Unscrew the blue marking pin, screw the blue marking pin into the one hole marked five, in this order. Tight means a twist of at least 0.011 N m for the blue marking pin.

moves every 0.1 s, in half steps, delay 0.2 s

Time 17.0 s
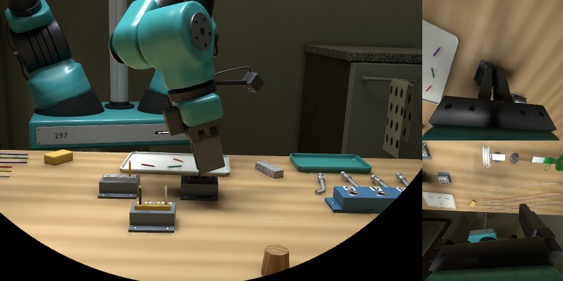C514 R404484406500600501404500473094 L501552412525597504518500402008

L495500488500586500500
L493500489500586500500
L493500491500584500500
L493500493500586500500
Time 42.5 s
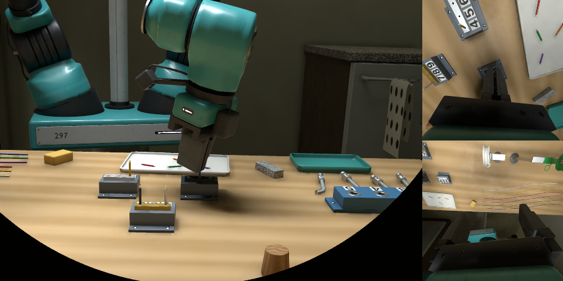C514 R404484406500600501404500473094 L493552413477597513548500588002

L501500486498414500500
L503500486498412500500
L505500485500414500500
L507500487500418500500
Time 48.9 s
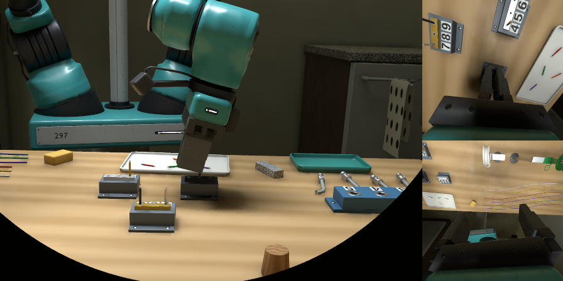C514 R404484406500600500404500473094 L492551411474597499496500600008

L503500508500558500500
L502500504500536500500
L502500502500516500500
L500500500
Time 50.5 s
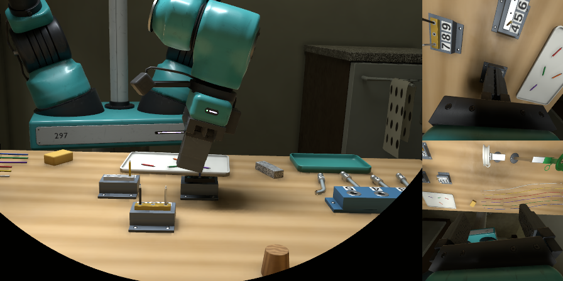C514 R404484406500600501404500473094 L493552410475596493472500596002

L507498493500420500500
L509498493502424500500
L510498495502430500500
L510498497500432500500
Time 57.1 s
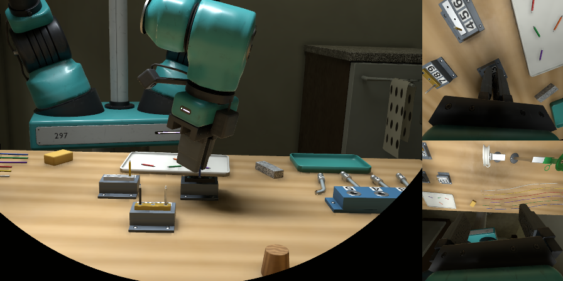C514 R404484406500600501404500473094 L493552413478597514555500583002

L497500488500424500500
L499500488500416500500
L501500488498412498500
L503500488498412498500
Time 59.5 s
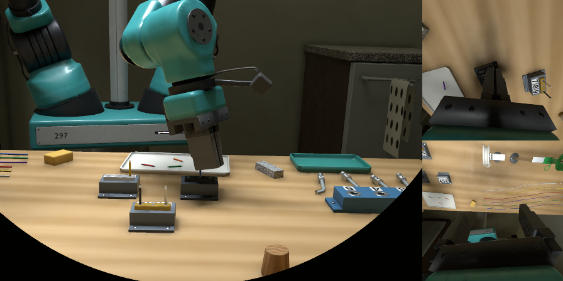C514 R404484406500600500404500473094 L501551410524597491464500407003

L497500512500414500500
L495500513500416500500
L495500511500424500500
L497500506500446500500
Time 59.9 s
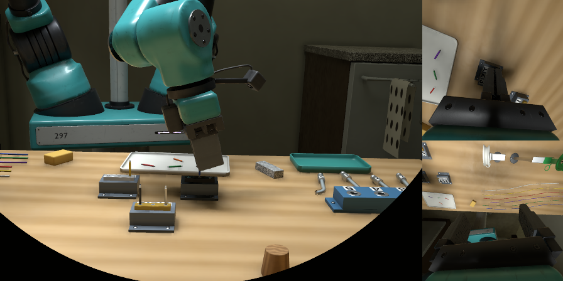C514 R404484406500600500404500473094 L500551413524597509535500406002

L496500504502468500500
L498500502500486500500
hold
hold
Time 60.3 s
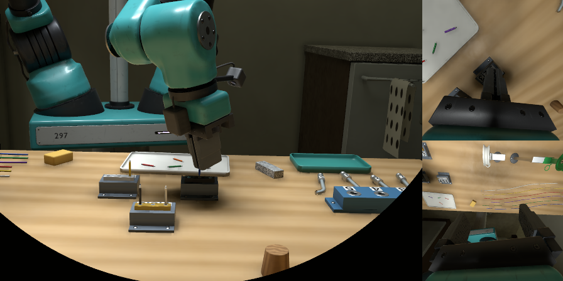C514 R404484406500600500404500473094 L500551414520597517565500424002

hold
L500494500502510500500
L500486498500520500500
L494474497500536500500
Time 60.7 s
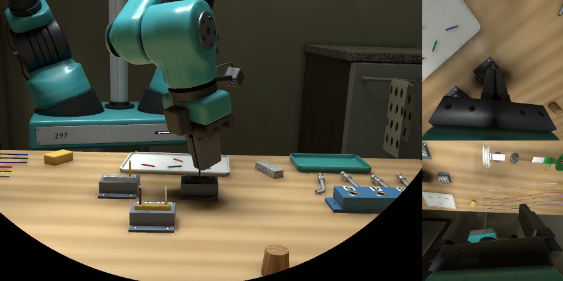C514 R404484406500600501404500473094 L500551414520597517566500425002

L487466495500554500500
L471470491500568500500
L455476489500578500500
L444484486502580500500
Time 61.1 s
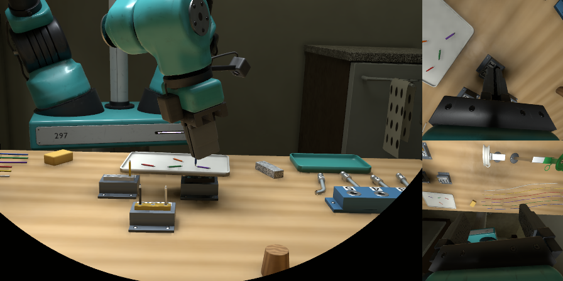C514 R404484406500600501404500473094 L498545413524597510538500408003

L444492486502578500500
L442496486500580500500
L442496486500582500500
L442500486500580500500
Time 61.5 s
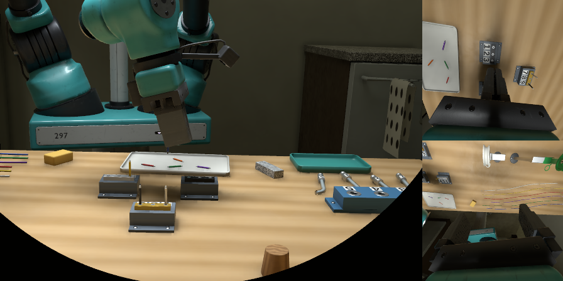C514 R404484406500600501404500473094 L486542410526597495479501402002

L442504486500578500500
L447514490502576500500
L459522492502566500500
L473526495500556500500
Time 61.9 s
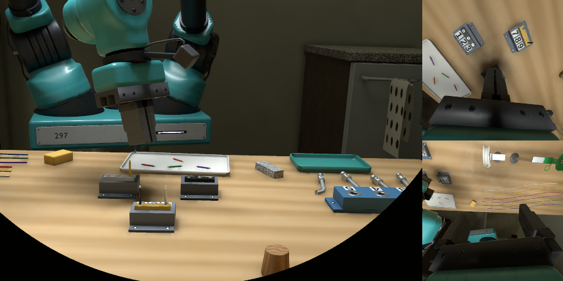C514 R404484406500600501404500473094 L473543407519596481427501432002

L488526497500542502500
L496520498500528502500
L500514500500518500500
L500506500
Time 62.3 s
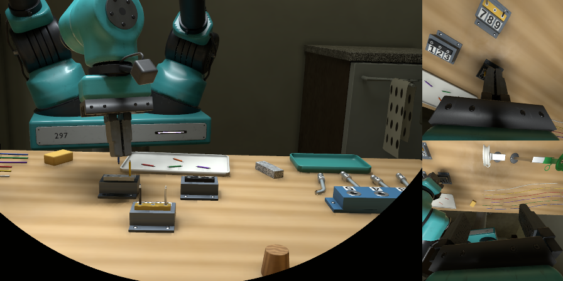C514 R404484406500600501404500473094 L468548407510597476407501464002

L500502500500502500500
L500500500
hold
hold
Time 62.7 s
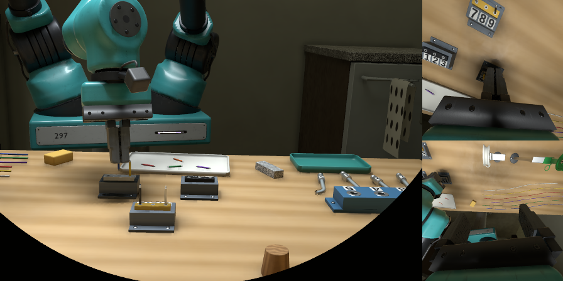C514 R404484406500600501404500473094 L468549407509597475405501470002

L502504498
L502506498
L502508498
L500506500
L500506500
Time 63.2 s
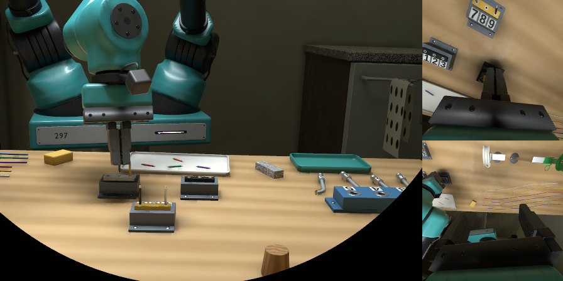C514 R404484406500600501404500473094 L468550406509597475405501470002

L500504500
L500504500
hold
L500502500
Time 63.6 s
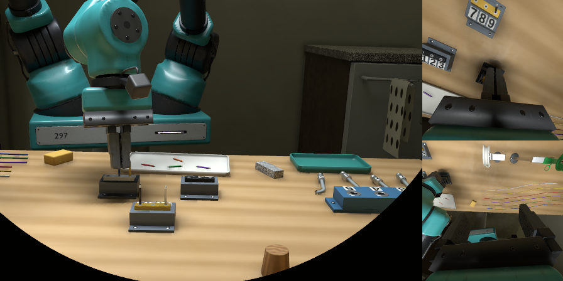C514 R404484406500600501404500473094 L468551406508597475405501470002

hold
L500504500
hold
hold
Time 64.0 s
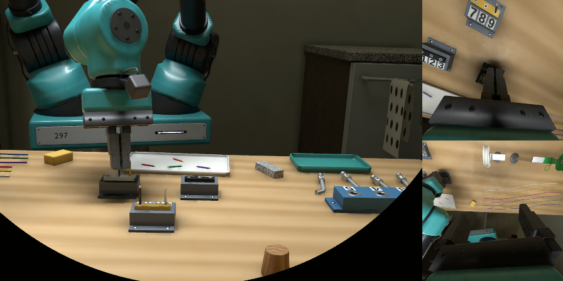C514 R404484406500600501404500473094 L468551406508597475405501470002

L500504500500508500500
L498502498500516500500
L498502498500528500500
L496502498500542500500
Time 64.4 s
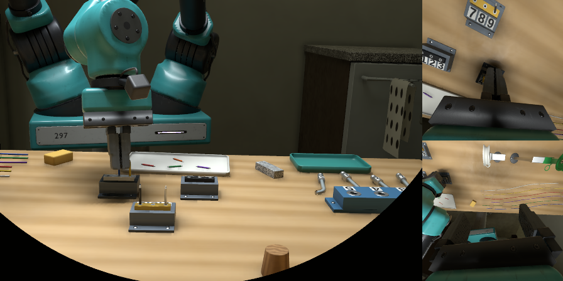C514 R404484406500600501404500473094 L468551406508597475404501472002

L494502499500546498500
L494502499500548498500
L494502501500548500500
L494502501500548500500
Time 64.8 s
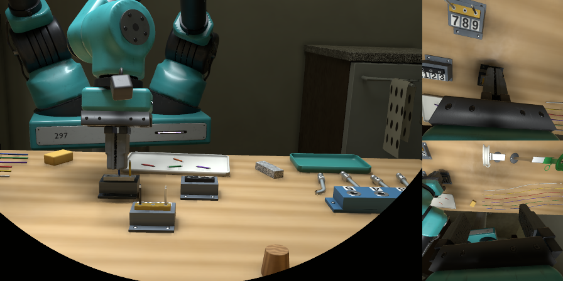C514 R404484406500600501404500473094 L467551406500596474400501503002

L494502501502548498500
L494502501502548498500
L494502503500548500500
L494502503500550500500
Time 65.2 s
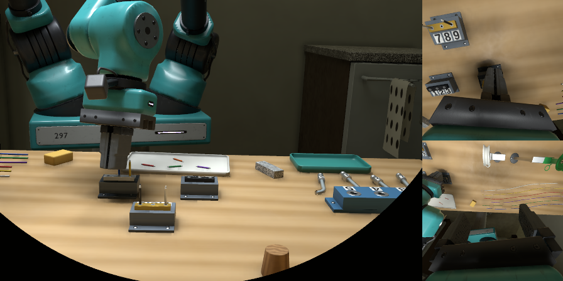C514 R404484406500600501404500473094 L465551406491597475406500534002

L496502502500548498500
L496502504500548498500
L496502504500550500500
L496502504500550500500
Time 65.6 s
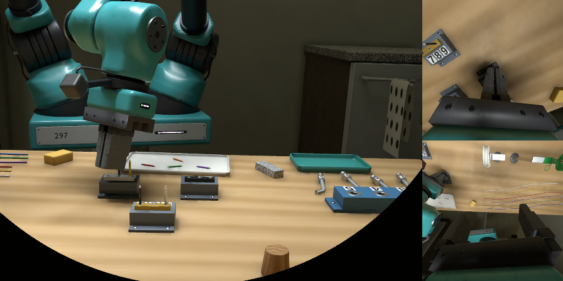C514 R404484406500600501404500473094 L464551407483597481427501568002

L496502504500548500500
L498502504500546500500
L498502504500548500500
L498502504498546498500
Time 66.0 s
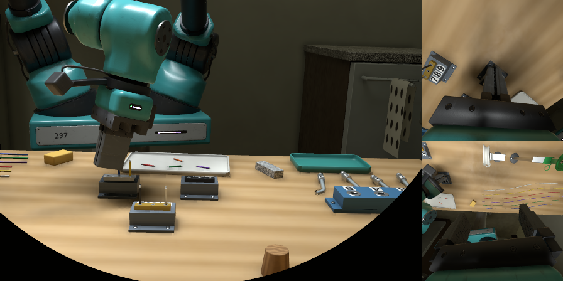C514 R404484406500600501404500473094 L463551408477597488456500590002

L500502504498534498500
L500502502500522500500
L500500500500512500500
hold
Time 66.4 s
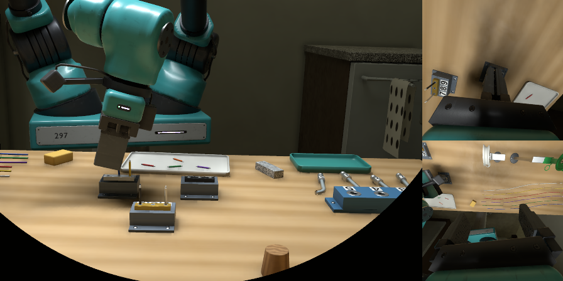C514 R404484406500600501404500473094 L462551409475597495482501598002

L502498498
L502496498
hold
hold
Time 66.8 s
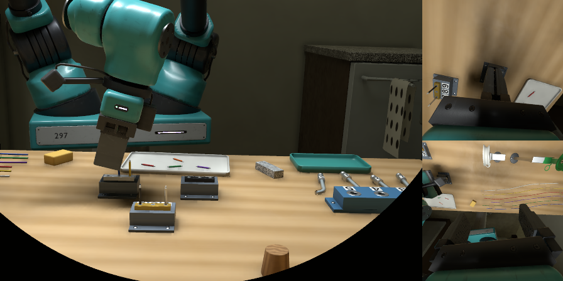C514 R404484406500600501404500473094 L462551410474596496487500599002

hold
L502496496500488498510
L501498494500474498506
L503500492498450500500
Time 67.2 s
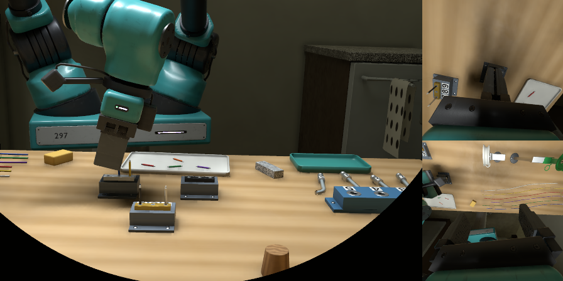C514 R404484406500600501404500473094 L462551409474596496486500599002

L505502491498430500500
L505500491500424500500
L505502489500424500500
L507502489500426500500
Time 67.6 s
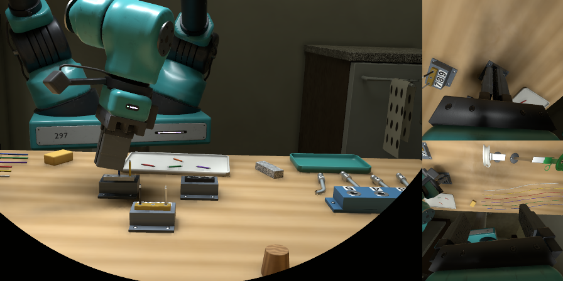C514 R404484406500600501404500473094 L463551408478597486447501585006

L507500491500428500500
L509498493498428500500
L510500495498430500500
L510502497500428500500
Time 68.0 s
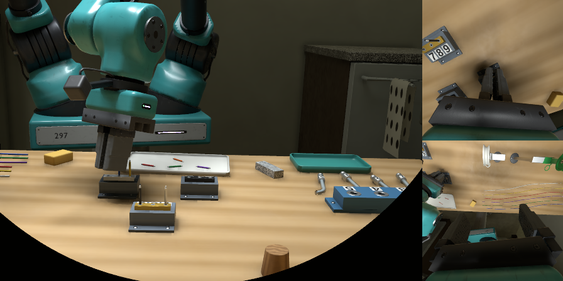C514 R404484406500600501404500473094 L465552406489597477410500544006

L510502501500426500500
L511500507498428500500
L509498505498448500500
L506500503500466502500
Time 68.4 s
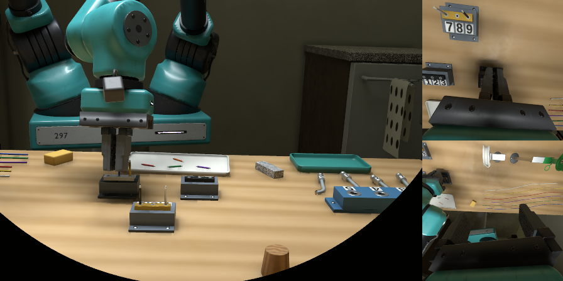C514 R404484406500600501404500473094 L467552405501597475400500498006

L502502502500482502500
L500500502500494500500
L500500500
hold
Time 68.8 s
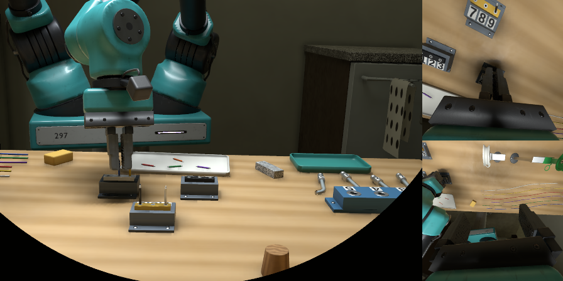C514 R404484406500600501404500473094 L468552406507597475405500470006

L500500500500502500494
L498500500500512500500
L496500498500526500500
L494500499500546500500
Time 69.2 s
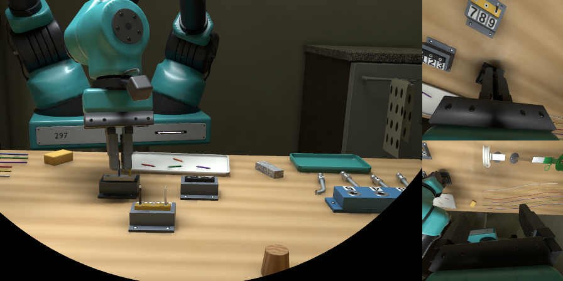C514 R404484406500600501404500473094 L468552406507597475404500471003

L492500499500564500500
L490500501500570500500
L492500501502570500500
L492500503502568498500
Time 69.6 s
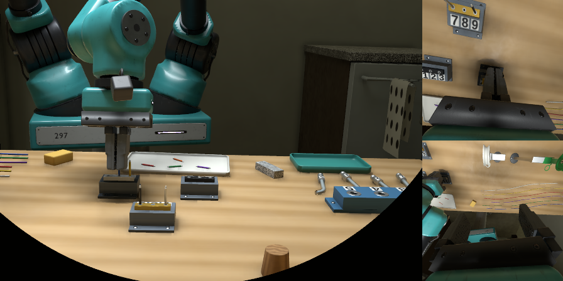C514 R404484406500600501404500473094 L466552406497597474400499509002

L492500503500568498500
L492500505500568500500
L494500505500572500500
L495500507500574498500
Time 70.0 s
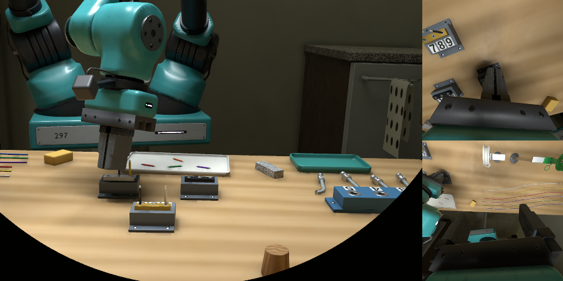C514 R404484406500600500404500473094 L465552407487597478414500552002

L497500508500576498500
L497500508500580500500
L499500508500584500500
L499500510500588498500
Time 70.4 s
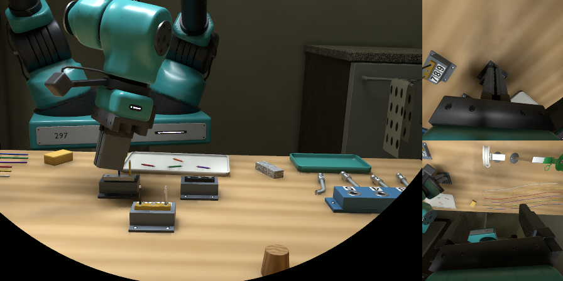C514 R404484406500600500404500473094 L463552408477597488455500589002

L501500510500586498500
L503500510500588500500
L505500508500586500500
L507502507498588500500
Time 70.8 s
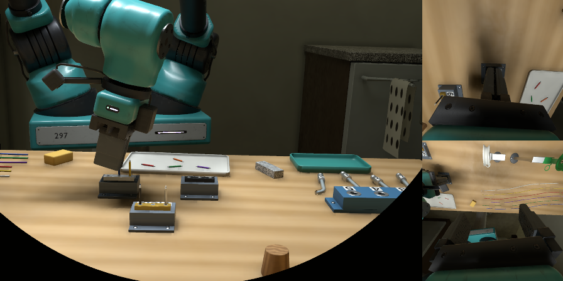C514 R404484406500600500404500473094 L462552411475597507526499597002

L509502505498586500500
L511502505500588500500
L510502503500588500500
L510502501498588500500
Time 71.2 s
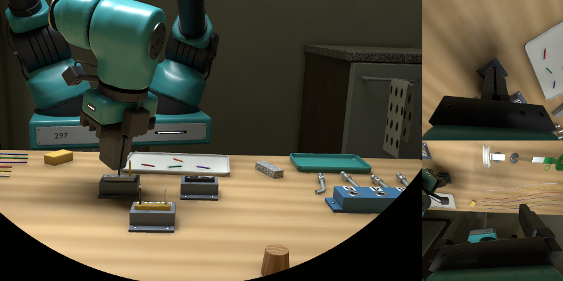C514 R404484406500600500404500473094 L464552413482596520574500567002

L510502499498578500500
L508502499498556500500
L504502498500532500500
L500502498500514500500
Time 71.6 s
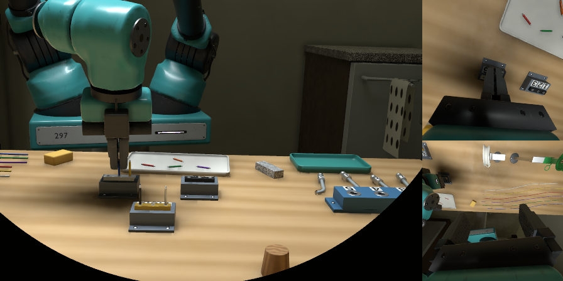C514 R404484406500600501404500473094 L466552414498597526600500506002

hold
hold
L496502502498488500510
L495500507498472500506
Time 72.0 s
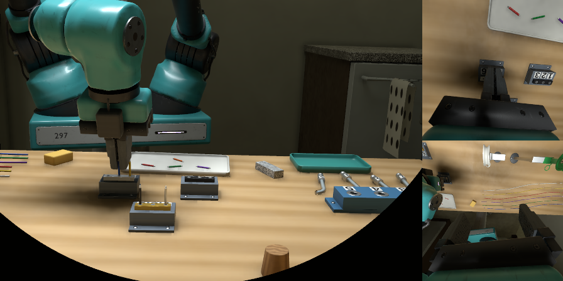C514 R404484406500600500404500473094 L467552414501597526600500496002

L490500505500446500500
L488500497500424500500
L487500491500416500500
L489498491500414500500
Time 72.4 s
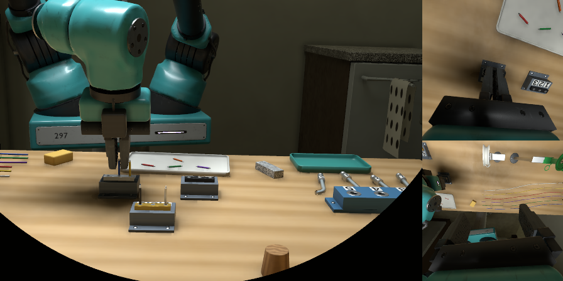C514 R404484406500600501404500473094 L465552415493597525597500526006

L493498489500414500500
L495500488498414500500
L497500488498414500500
L497498486500414500500
